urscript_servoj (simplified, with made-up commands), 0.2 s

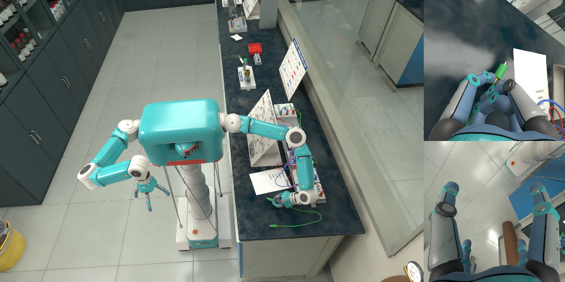R joints 86 40 -46 103 99 -115 -7, 401 -120 1176, 0 0 -100, 0 100 0, 126, tips 0 -73 123, 72 0 123, 0 72 123, -72 0 123. L joints 51 83 -89 76 -37 79 -137, 311 468 882, -33 -63 -70, -32 -62 71, 0, tips 0 -18 96, 6 0 122, 0 17 68, -10 0 123. Torso joints 501. Base. Camera 1050 222 2226, -67 -5 -74, 3 100 -8
right: servoj([1.5083, 0.6998, -0.8076, 1.7973, 1.7361, -2.0040, -0.1251])
right: rq_move(0)
right: set_thumb([0.000, -0.073, 0.123])
right: set_index([0.072, 0.000, 0.123])
right: set_middle([0.000, 0.072, 0.123])
right: set_ring([-0.072, 0.000, 0.123])
left: servoj([0.8839, 1.4526, -1.5523, 1.3269, -0.6439, 1.3810, -2.3871])
left: rq_move(255)
left: set_thumb([0.000, -0.018, 0.096])
left: set_index([0.006, 0.000, 0.122])
left: set_middle([0.000, 0.017, 0.068])
left: set_ring([-0.010, 0.000, 0.123])
set_torso([0.501])
set_base([0.000, 0.000, 0.0000])

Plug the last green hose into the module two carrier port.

left: servoj([0.8876, 1.4597, -1.5493, 1.3328, -0.6439, 1.3886, -2.3823])
left: set_thumb([0.000, -0.023, 0.085])
left: set_index([-0.005, 0.000, 0.115])
left: set_middle([0.000, 0.018, 0.079])
left: set_ring([0.001, 0.000, 0.118])
